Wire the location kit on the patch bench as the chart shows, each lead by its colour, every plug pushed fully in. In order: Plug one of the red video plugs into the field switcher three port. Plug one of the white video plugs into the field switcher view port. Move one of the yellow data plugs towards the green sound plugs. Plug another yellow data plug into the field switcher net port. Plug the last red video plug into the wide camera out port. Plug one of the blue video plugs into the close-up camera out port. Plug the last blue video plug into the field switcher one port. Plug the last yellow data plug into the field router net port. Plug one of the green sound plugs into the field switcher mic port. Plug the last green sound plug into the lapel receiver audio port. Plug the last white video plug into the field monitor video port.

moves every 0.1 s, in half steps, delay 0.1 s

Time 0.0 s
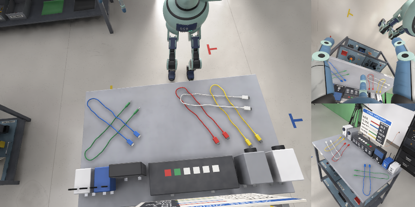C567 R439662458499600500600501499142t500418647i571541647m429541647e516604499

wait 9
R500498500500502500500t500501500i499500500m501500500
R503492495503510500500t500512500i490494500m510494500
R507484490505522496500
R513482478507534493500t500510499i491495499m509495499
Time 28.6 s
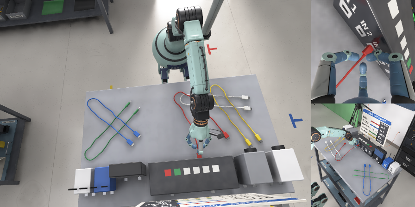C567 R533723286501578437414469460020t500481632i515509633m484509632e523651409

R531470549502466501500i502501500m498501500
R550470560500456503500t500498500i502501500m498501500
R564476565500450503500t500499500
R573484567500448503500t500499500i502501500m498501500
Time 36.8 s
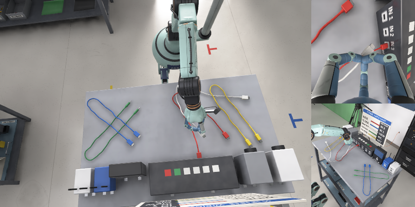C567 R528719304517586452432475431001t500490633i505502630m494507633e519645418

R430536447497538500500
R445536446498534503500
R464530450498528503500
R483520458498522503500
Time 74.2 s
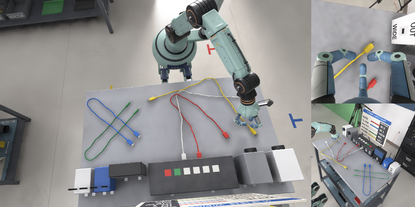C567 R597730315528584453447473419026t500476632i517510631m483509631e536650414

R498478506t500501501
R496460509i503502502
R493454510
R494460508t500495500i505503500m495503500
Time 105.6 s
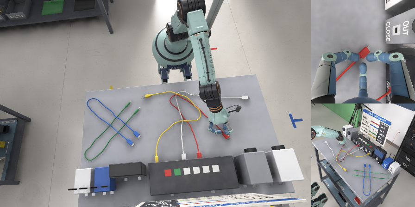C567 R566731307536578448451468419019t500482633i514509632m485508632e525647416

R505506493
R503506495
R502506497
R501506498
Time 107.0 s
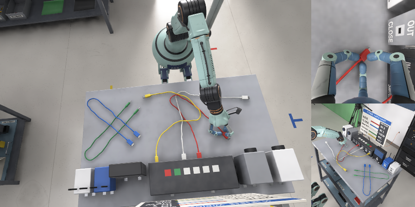C567 R566734305536578448451469419020t500482633i516509633m484509633e526648414

R500504500t500505500i496498500m504498500
R500506500
R500508500t500501500i499499500m501500500
R500510500t500503498i496497497m505497497
Rt500506496i492495494m508494494
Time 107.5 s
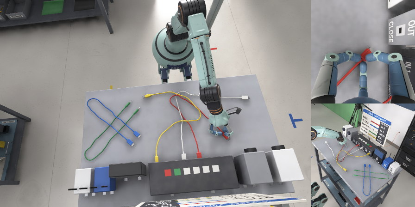C567 R566734305536578448451469419013t500486632i513507632m488508632e526648414

Rt500507496i489494493m510493493
R500508497i492496495
R500508497500500500500t500506497m507493495
Ri496498498m507494495
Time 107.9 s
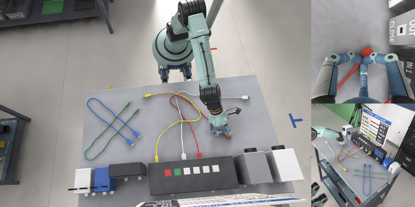C567 R566735306536578449450469419002t500489630i506503627m492507630e526648414

Rt500506497
R501506498m507493494
hold
hold
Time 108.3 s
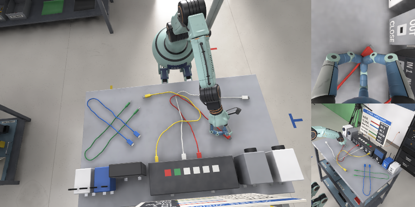C567 R566735306536578449450469419002t500490631i506503628m492507631e526648414

R504488498500504500500
R510466497502508501500
R523442495504512501500t500506497i496498498m507494495
R537430492506518502500t500504498i498499500m505495496
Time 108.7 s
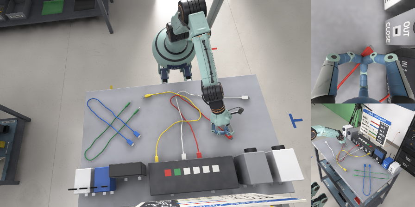C567 R569728305533579448446471421002t500490631i505503628m492507631e526647415

R557434492506524502500
R576446493507530500500t500505498i497499499m506494496
R590466498504534498500
R598488501500534497500
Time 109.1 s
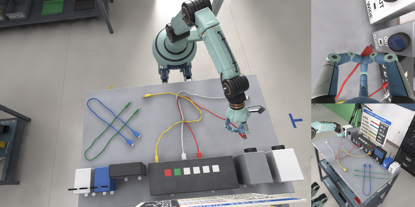C567 R584717304522582446431474433001t500490632i506503629m492507632e533649414

R598510504496534495500
R594530503490534493500
R584540496486532495500
R571544490485530494500t500506496i496498497m507493494
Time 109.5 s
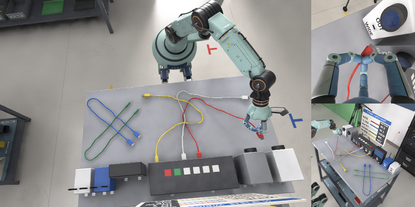C567 R604721304510578438416474453001t500490632i506503629m492507632e545656410

R547536479486522495500t500507496i495497497m508493493
R528524471490514497500t500508495i494496496m509492492
R513512472496508499500t500507496i495497497m508493493
R502506480t500506496m508493494
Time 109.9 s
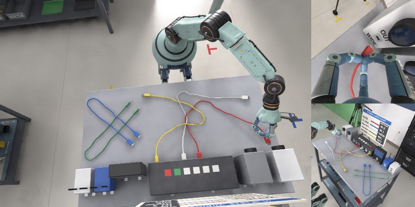C567 R611727299504573432410473466001t500491632i505503630m492507633e553663406

R498502486i496498497m507493494
R500500490
R500500493
hold
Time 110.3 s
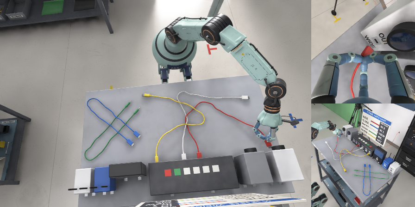C567 R611727296504573432410473466001t500491632i505503630m492507633e554665404

hold
hold
R500498497
R499498494500502497500
R500498490501502496500
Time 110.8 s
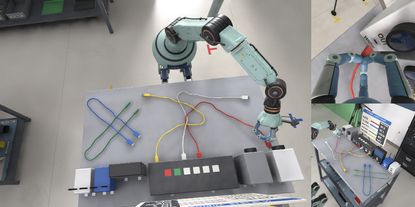C567 R611727296504573432410474466001t500491632i505503630m492507633e554665404

R499498487
R499498487500500497500
R500500490
R500500490
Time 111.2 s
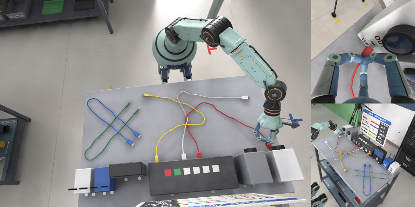C567 R611727293505573432409476467001t500491632i505503630m492507633e554667403

R501500491
hold
R501498496
R501500496
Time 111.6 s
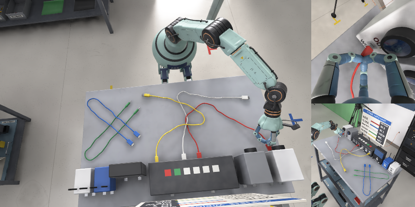C567 R611727292505573432409476467001t500491632i505503630m492507633e554668402

R502500494
R500500493t500507496i495497497m508493493
R500500500t500508495i494497496m510493492
Ri493496496m510492492
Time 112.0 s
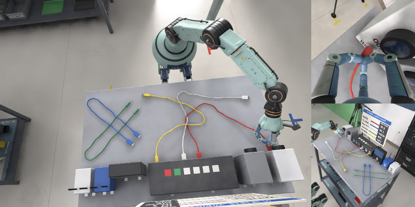C567 R611727292505573432409476467001t500491633i505503630m492506633e555668402

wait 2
Rt500509494i493496495m511492491
hold
R498500499
R498500503
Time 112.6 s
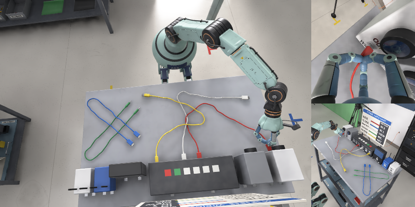C567 R611727292505573432409476467001t500491633i505503630m492506633e555668402

R498500506
R501500506t500507496i495497497m508493493
hold
R501500498
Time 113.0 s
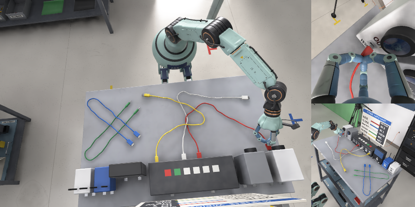C567 R611727292505573432409476467001t500491633i505503630m492506633e554667402

R502500494t500507495
R502502494
R501500496
R501500496
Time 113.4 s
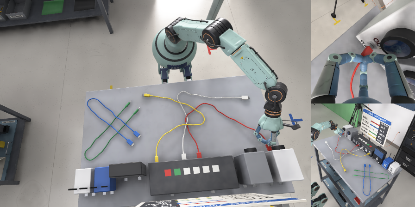C567 R611727292505573432409476467001t500491633i505503631m492506634e555668402

R500500493
R500500493m509493493
R500500500t500509494i493496495m511492491
hold
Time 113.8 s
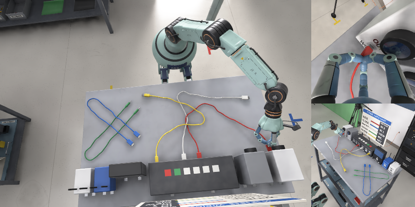C567 R611727291505573432409476467001t500491633i505503631m492506634e555669401

Ri492496494
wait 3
Ri493496495
R499500502t500507495i495497496m509493493
R498500506
R498502506
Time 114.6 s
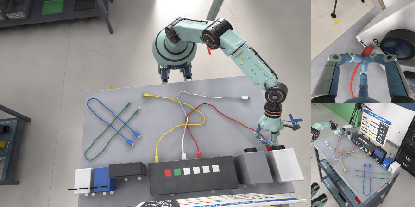C567 R611727291505573432409476467001t500491633i505503631m492507634e554668402

R498502503
R498502499
R499500494
R500500493
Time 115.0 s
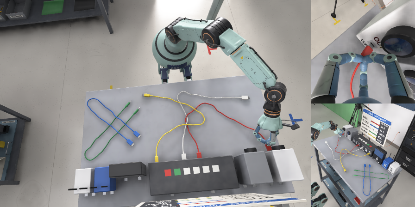C567 R611727292505573432409476467001t500491633i505503631m492507634e554668402

hold
R501500496t500508495i494496496m509492492
R500500493t500509494i493496495m511492491
R500500500t500510493i492495494m512491490
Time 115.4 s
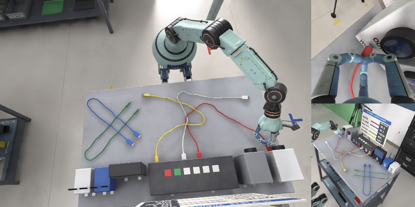C567 R611727291505573432409476466001t500491633i505503631m492506634e555669401

hold
hold
hold
hold
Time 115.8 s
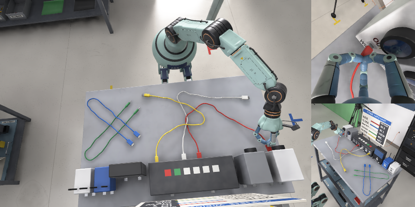C567 R611727291505573432409476467001t500491633i505503631m493507634e554668401

hold
Rm511491490
R499500502t500507495i495497496m509493492
R498500506
R498502506
hold
R498502499
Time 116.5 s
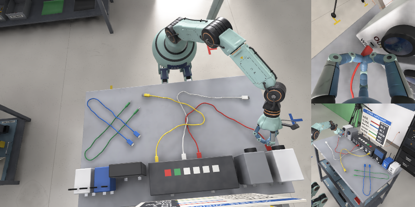C567 R610727292505573432409476467001t500491633i505503631m493507634e554667402

R501502496
R502500494
R499500494
R499500494
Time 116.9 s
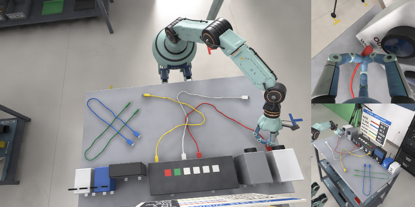C567 R610727291505573432409476467001t500491633i505503631m493507634e554668401

R500500493t500508494i493496495m510492491
R501500491t500509494m511492491
R500500500t500510493i492495494m512491490
hold
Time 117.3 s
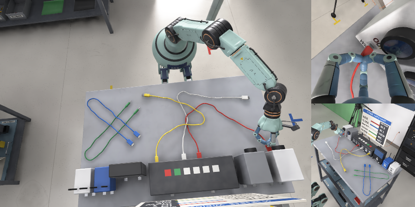C567 R611727291505573432409476466001t500491633i505503631m493507634e554668401

hold
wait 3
R499500502t500507495i494497496m509493492
R498500506
R499500509
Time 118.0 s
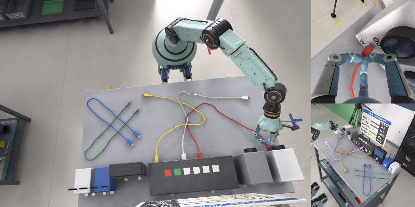C567 R610727291505573432409476467001t500491633i505503631m493507634e554668402

R499500504
hold
R501500496501502498500
R500500493
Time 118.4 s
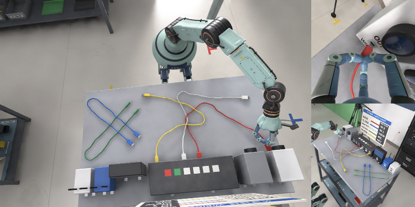C567 R610728292505573432409476467001t500491633i505503631m493507634e554668402

R500502493
R499500494
R500500493t500508494m510492491
Rt500509494i492496495
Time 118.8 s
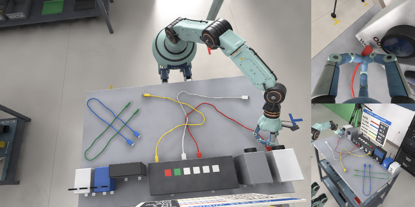C567 R610727291505573432409476467001t500491633i505503631m493507634e554669401

R500502500t500510493i492495493m512491489
R499500502
hold
hold
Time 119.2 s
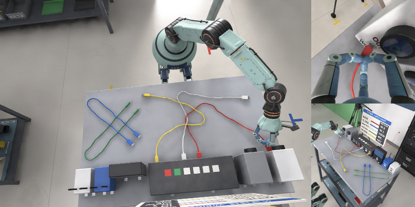C567 R610728291505573432409476467001t500491633i505503631m493507634e554668401

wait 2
Rt500507495i494497496m509493492
R503498500
hold
R504498498t500508495m509492492
R505498496
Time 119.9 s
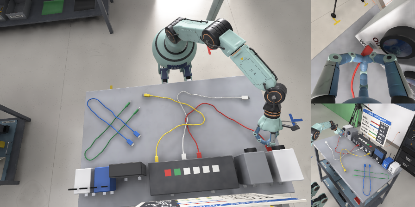C567 R611727291505573432409476467001t500491633i505503631m493507634e555669401

Rt500508494m510492491
R503498495t500509493i493496494m511492490
R503496492t500510493i492495493m512491489
R500500500500500500500
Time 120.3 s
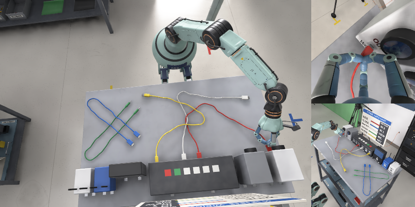C567 R611727291505574432409476467001t500491633i505503631m492506634e555669401

hold
R500500500
hold
hold
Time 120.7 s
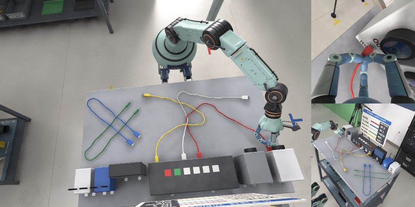C567 R611727291505574433409476467000t500491633i505503631m493507634e555669401

hold
R502494497493500500500t500509494i493496495m510492491
R503492495487500501500t500508495i494497496m509492492
R503496492486502502500t500509494i493496495m510492491
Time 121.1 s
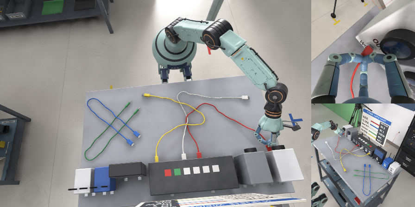C567 R612726291505571430409475468001t500491633i505503631m493506634e555668402

R503500490487502501500t500510493i492495494m512491490
R502502487486502500500i491495493m513491489
R500500486486502500500
R500502486492500501500
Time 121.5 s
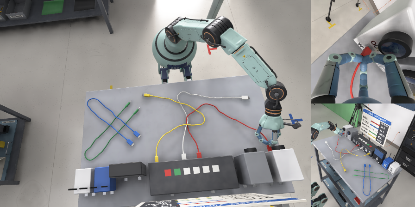C567 R612726290504564423408472472001t500491633i505503631m492506634e555667403

R500502486
R499502484
R500502483
R500502483
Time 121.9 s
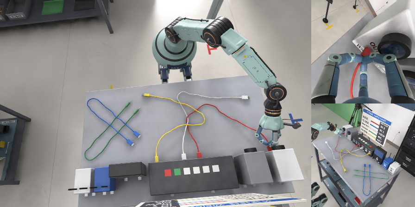C567 R612726289503563422408471472001t500491633i505503630m492506634e556668402

hold
R499502492
R498500499
hold
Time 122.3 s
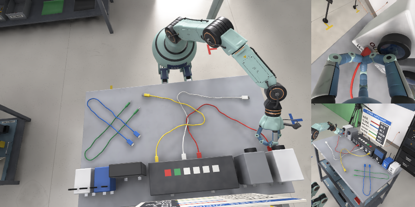C567 R612726289504563422408471472001t500491633i504503630m492506634e555667403

R498502499
hold
hold
R499500502m513491489
R498500506t500507495i495497496m509493492
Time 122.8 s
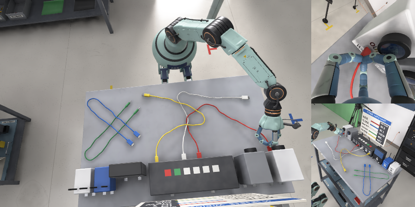C567 R612726289504562422408471472001t500491634i505503631m492506634e555667403

R500500507t500498497i504502499m500499496
R499498509t500496499i506504502m496500499
R499492512t500490499i511506502m491503499
R498486513t500493501i507504502m492503501
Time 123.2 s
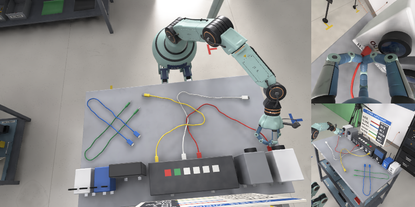C567 R612725291503562422408471473006t500488632i509505631m491506632e555666404

R484480518503494500500t500494501i506504501m494503501
R463474520507486500500t500497500i504502500m497502500
R433474521510482503500
R411476518513480502500i502501500m499501500
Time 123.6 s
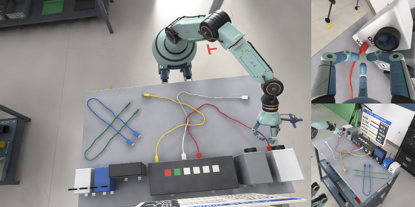C567 R607721295508565424411471465022t500480633i516509632m483510633e546657409

R399480514513482502500
R396484512510482503500m499500500
R397488510510482503500
R398490508509484504500t500499500i501501500m499500500
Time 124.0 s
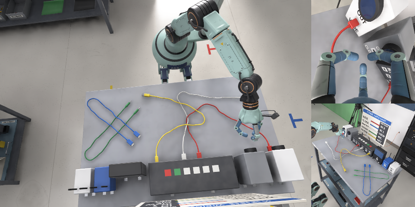C567 R585717298517570431417473451024t500480632i517510632m483510633e533648415

R398494508509484504500
R398496508508484503500m499501500
R397496507508484503500
R398496506507486505500t500499500
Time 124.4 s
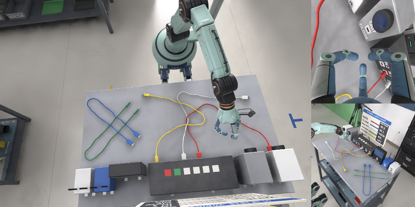C567 R562716300523574437424474440026t500479632i518511633m482511633e525645420

R398498506505486503500
R397500507505484503500
R395502509505484503500
R397502507503486502500i501500500m499500500
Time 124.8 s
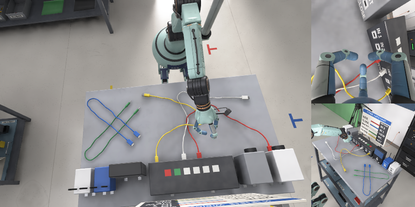C567 R540715301528577443432474431027t500478632i518511633m481511633e519644421

R397504507502486504500
R397504507502486504500t500499500i501501500
R397504507500486503500
R397506507500486503500
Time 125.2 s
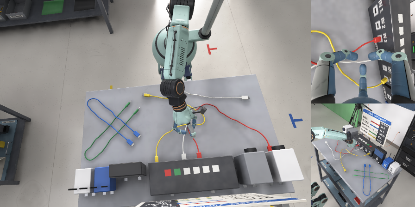C567 R517716303532579447440474424028t500478632i519511633m481511633e513645418

R397510507500484503500
R397510507500484503500
R397510507499486502500
R398512508499486502500
